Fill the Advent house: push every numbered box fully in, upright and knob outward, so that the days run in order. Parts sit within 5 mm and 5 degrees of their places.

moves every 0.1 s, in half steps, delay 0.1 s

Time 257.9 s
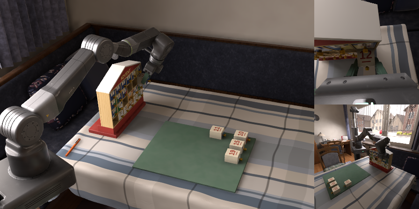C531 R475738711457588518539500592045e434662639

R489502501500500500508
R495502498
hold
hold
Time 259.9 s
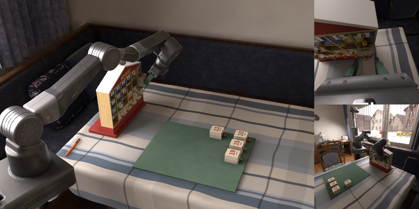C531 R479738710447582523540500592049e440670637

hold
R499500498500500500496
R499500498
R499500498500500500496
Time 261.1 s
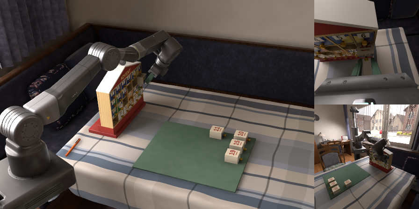C531 R478738710447582522540501592025e440670637

hold
R497500499500500500500
R485502506
R470502511
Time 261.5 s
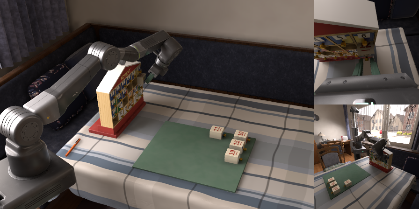C531 R478738710447582523540500592021e440669637

R464500513
R462500513
R468500512
R475500509
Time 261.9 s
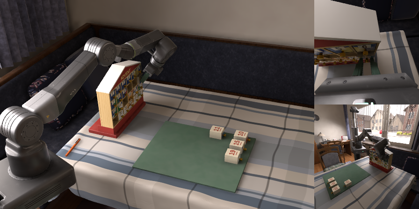C531 R472738712447582523540500592021e436665638

hold
hold
R496502500
hold
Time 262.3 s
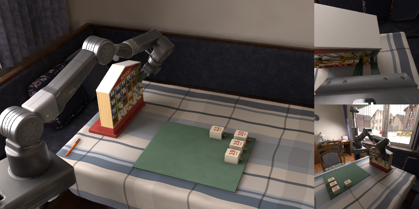C531 R469738714447582523540500592021e435664638

hold
R515500490500500500534
R534500479
R549502456497500495500
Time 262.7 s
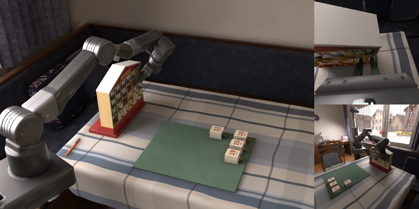C531 R472738713447582523540500592021e435664638

R554504435496500488500
R553502416493500483500
R554504401491500480500
R551504396491500478500
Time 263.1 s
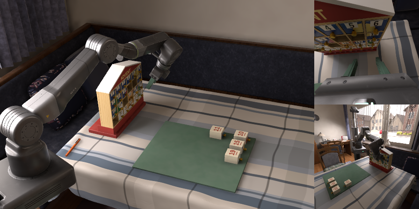C531 R483738698455587519540500592055e439660633

R550506394491500478500
R548506395491498478500
R548504395490498476500
R548504395490500476500
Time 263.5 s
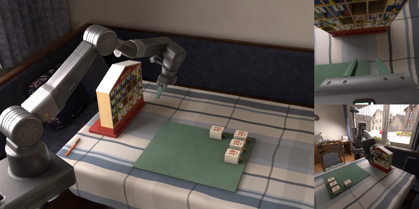C531 R493739678468594514539500592055e441647623

R548504395491500478500
R550504394489500479500
R551504396489500479500
R553504399491500480500
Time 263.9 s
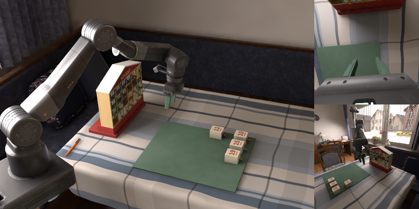C531 R506740652486599506539500592055e442638614

R556504400492498481500
R562504404493498483500
R568506410493500486500
R577506419493500486500
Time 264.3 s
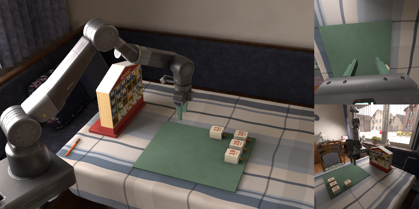C531 R519741631499600501538500592055e445634605

R585508430495500487500
R594510443496500488500
R600516454494500489500
R600520454494500489500
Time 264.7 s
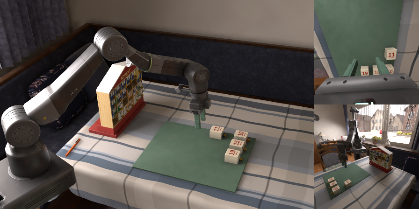C531 R536742617506600498538500592055e454641598

R595522449497500490500
R586528445498500492500
R575538445498500492500
R557548454
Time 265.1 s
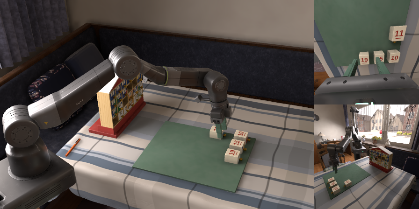C531 R558747606512599495538500592055e465657594

R540552465500498496500
R522546482498498496500
R507536492498500496500
R499524498
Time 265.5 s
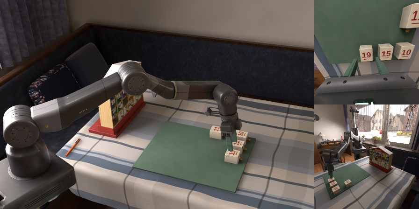C531 R568759598515599494538500593055e471672591

R497514499
R497508499
hold
hold
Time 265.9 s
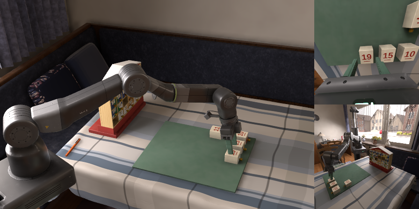C531 R568762598516599494538500593055e472674591

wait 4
R496498502
hold
hold
hold
R498516501500502500500
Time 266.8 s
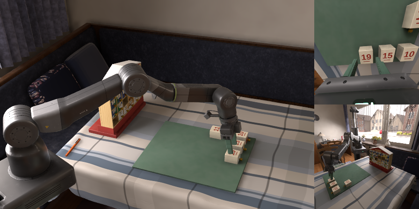C531 R568762599516599494538500593055e472674591

R500534500500504500500
R500546500
R499548498
R497540499
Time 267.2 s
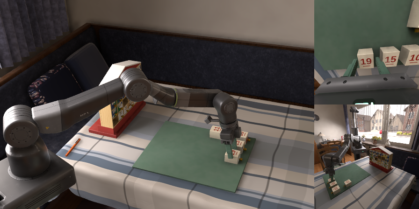C531 R568769599515599493539500592055e473679591

R497528499
hold
R497504499
R497500499499500498496
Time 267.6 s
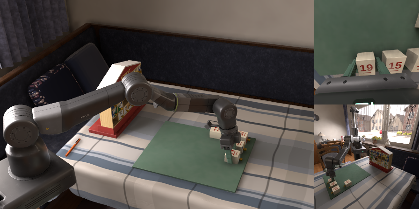C531 R568774598516599493539500592055e473683591

hold
hold
R498498501500500500496
hold
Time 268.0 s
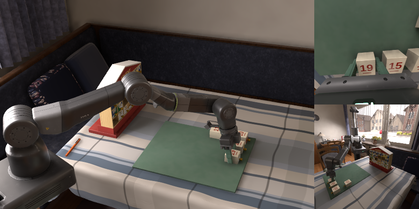C531 R568774598516598493539500592047e473683592

R498500501500500500496
hold
hold
hold
R497500499502500499496
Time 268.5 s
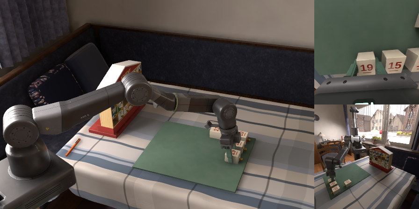C531 R568774599516598493539500592045e473683592

hold
R497500499500500500500
hold
hold
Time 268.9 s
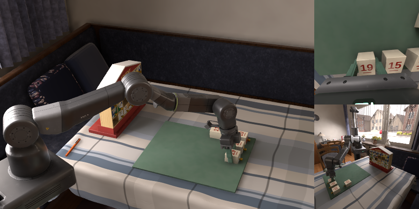C531 R568774599516598493539500592045e473683591

R497480499
R497458499
R494440501
R485440506
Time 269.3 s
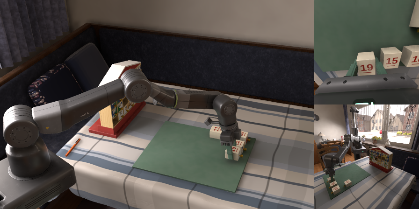C531 R568768598516598493539500592045e473680591

R466442513
R444452523
R425462533
R411472541
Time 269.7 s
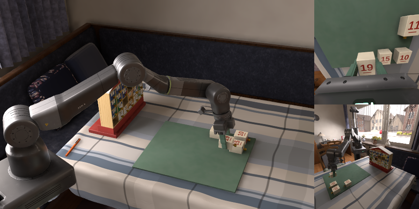C531 R562758601516598493539500592045e468664592

R403480540
R402488541
R401496544
R401500544
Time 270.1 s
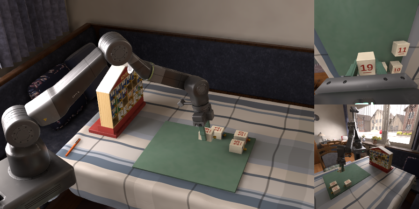C531 R539753611516598493539500592045e457645597

R402504541
R403508540
R403514543
R404518542
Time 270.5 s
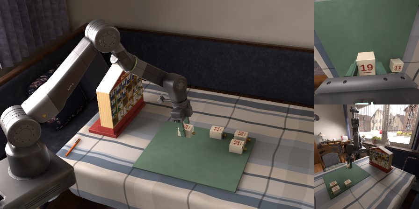C531 R518754621516598493539500592045e446634603

R408524540
R415532536
R431540528
R451544519
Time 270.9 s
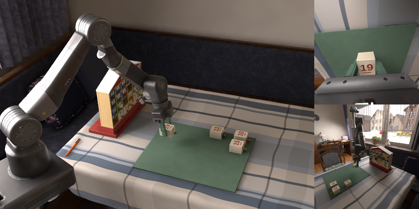C531 R499760629516598493539500592045e438631610

R472542511
R485534506
R493522504
R496514500
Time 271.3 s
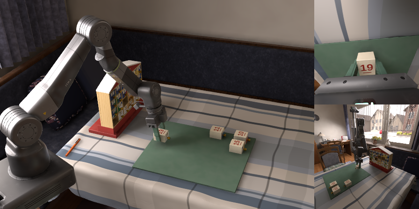C531 R494768631516598493539500592045e437634615

R499508498
hold
hold
hold
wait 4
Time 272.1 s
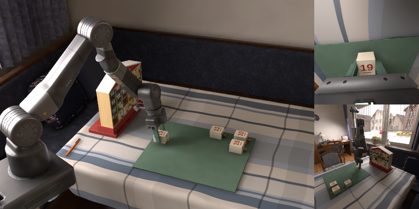C531 R493770631516598493539500592045e438636616

hold
R499512498
R501522497
R501524497
R499520498500502500510
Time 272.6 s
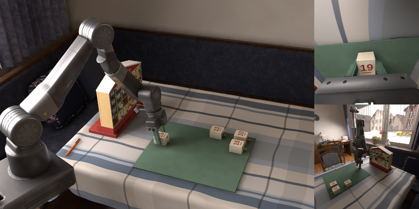C531 R494772631516599493539500592045e439637616

hold
hold
hold
hold
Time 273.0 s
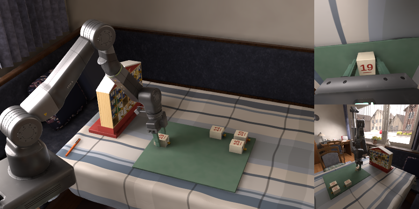C531 R494774631516599493540500592055e440639617

hold
R499500498503500505500
R501500497506500515500
R502498495510500524500
R503498496514500531500
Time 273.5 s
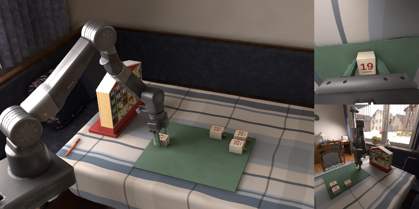C531 R494774631508600496540500592055e441639616

R502498499516500535500
R502498499516500535500
R504496498516498535500
R503498496514500535500
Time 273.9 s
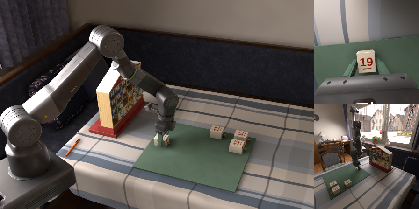C531 R495773631483598508540500592055e448643610

R503500496514500535500
R503502496516500535500
R504502498514500531500
R504502498512500527500
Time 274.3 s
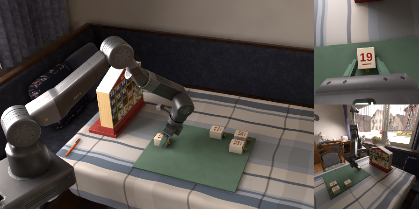C531 R496773630459589518540500592055e457652604

R501502497509500520500
R499502498505500513500
hold
R500500500
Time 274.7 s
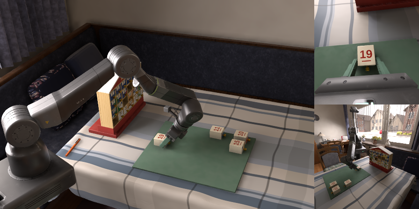C531 R497773630447581523540500592055e463660602

hold
R497500499500500500496
hold
hold
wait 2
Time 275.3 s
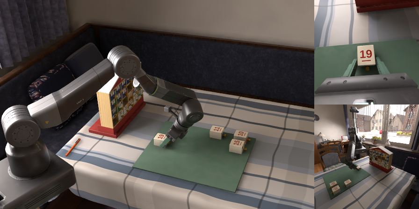C531 R497773630447581523540500592052e463660602

R497502499500500500496
hold
R497500499500500500496
hold
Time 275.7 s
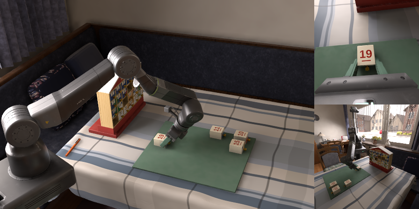C531 R497773630446581523540500592046e463661602

hold
hold
R498502501502500499496
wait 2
R497480499
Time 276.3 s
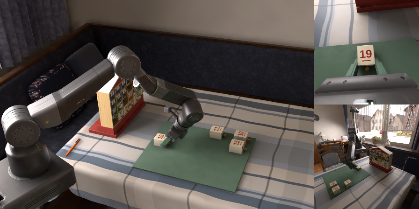C531 R497773630447581523540499592045e463660601

R494460501
R483448507
R469450514
R447458524
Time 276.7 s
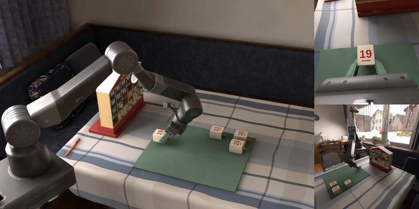C531 R496768630447581524540499592045e461654601

R428470531
R413484537
R408494540498500501500
R410502539
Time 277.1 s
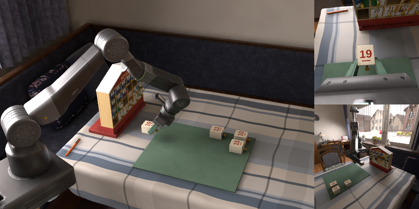C531 R481759637447581523540499592045e452643605

R417504535
R427504529
R441502525
R456502519
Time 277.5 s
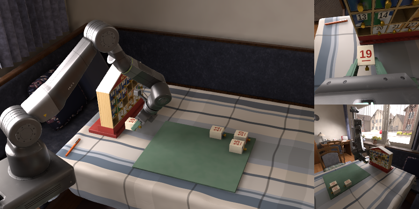C531 R465760644447581523540500592045e443637611

R468502512
R480502509
R488500504
R494500501
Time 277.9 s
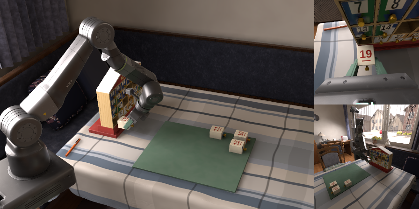C531 R456760648447581523540500592045e440635613

hold
hold
hold
hold
R487500505502498499500
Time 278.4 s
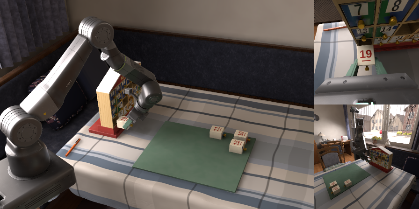C531 R455760648447581523540500592045e439635613

R475500509
R472500511
R477502508
hold
